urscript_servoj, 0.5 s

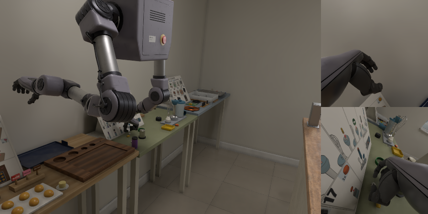R joints -11 -1 74 -40 -69 125, 307 -369 799, 18 0 -98, -26 -96 -4, 10, tips 15 29 108, 22 65 110, 5 44 74, -11 40 66, -27 38 59. L joints -40 17 139 0 -19 5, 370 280 1145, 67 -2 -74, -72 22 -66, 40, tips 15 -19 124, 23 -74 125, 5 -75 125, -13 -75 122, -34 -75 109. Torso joints 648. Base. Camera -597 883 1393, 46 -85 -26, -87 -49 6
servoj([-0.1883, -0.0185, 1.2838, -0.6945, -1.2069, 2.1846]) # right
rq_move(227) # right
set_thumb([0.015, 0.029, 0.108]) # right
set_index([0.022, 0.065, 0.110]) # right
set_middle([0.005, 0.044, 0.074]) # right
set_ring([-0.011, 0.040, 0.066]) # right
set_little([-0.027, 0.038, 0.059]) # right
servoj([-0.7000, 0.2996, 2.4230, 0.0019, -0.3343, 0.0939]) # left
rq_move(148) # left
set_thumb([0.015, -0.019, 0.124]) # left
set_index([0.023, -0.074, 0.125]) # left
set_middle([0.005, -0.075, 0.125]) # left
set_ring([-0.013, -0.075, 0.122]) # left
set_little([-0.034, -0.075, 0.109]) # left
set_torso([0.648])
set_base([0.000, 0.000, 0.0000])

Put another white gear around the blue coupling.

servoj([-0.1673, -0.0127, 1.1785, -0.7111, -1.1410, 2.2425]) # right
rq_move(230) # right
set_thumb([0.016, 0.030, 0.108]) # right
set_ring([-0.012, 0.041, 0.066]) # right
servoj([-0.7003, 0.3015, 2.4225, -0.0004, -0.3335, 0.0979]) # left
set_middle([0.005, -0.074, 0.125]) # left
set_ring([-0.014, -0.075, 0.122]) # left
set_little([-0.034, -0.075, 0.110]) # left
set_base([0.000, 0.000, -0.0001])
